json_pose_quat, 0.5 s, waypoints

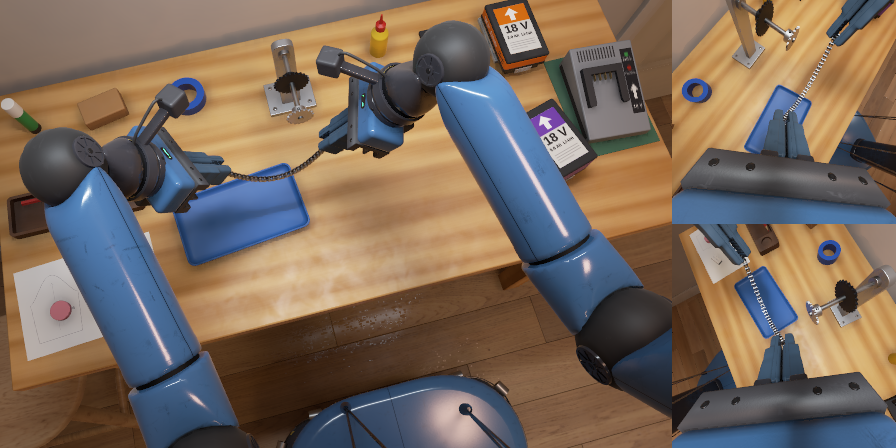R 571 44 179, 15 52 -84, 96 -28 0, 6. L 568 202 178, 22 -50 -84, -91 -41 1, 6. Camera 258 114 851, 28 -7 -96, -25 -97 -1
{"right": {"position": [0.571, 0.044, 0.179], "rotation": [0.171, -0.767, -0.576, -0.225], "gripper": 0.006}, "left": {"position": [0.568, 0.202, 0.178], "rotation": [0.160, 0.806, -0.519, 0.236], "gripper": 0.006}}

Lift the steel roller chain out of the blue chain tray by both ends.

{"right": {"position": [0.604, -0.014, 0.222], "rotation": [0.205, -0.690, -0.660, -0.214], "gripper": 0.000}, "left": {"position": [0.604, 0.171, 0.221], "rotation": [0.205, 0.697, -0.653, 0.216], "gripper": 0.000}}
